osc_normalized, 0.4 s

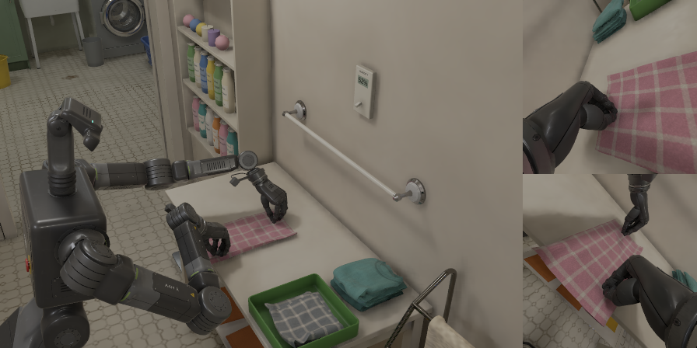R 456 63 756, 5 1 -100, 97 25 5, 0, tips 14 40 124, 21 48 125, 4 50 125, -13 51 122, -28 53 109. L 702 132 755, 3 -5 -100, -49 87 -6, 0, tips 14 -42 124, 21 -52 126, 4 -51 125, -12 -51 122, -28 -53 109. Base. Camera 1 -1249 1841, 37 78 -50, 90 -44 -2

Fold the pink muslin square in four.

[0.010, -0.006, -0.013, 0.000, 0.000, 0.000, 1.00, 0.025, 0.155, -0.081, -0.012, -0.089, -0.041, 0.000, -0.047, -0.022, 0.000, -0.012, 0.000, 0.000, -0.012, 0.000, 0.008, 0.001, -0.016, -0.002, -0.001, 0.007, 1.00, 0.025, -0.165, -0.091, -0.010, 0.096, -0.043, 0.006, 0.037, -0.022, 0.000, 0.019, 0.000, 0.002, 0.024, 0.000, 0.000, 0.000, 0.000]
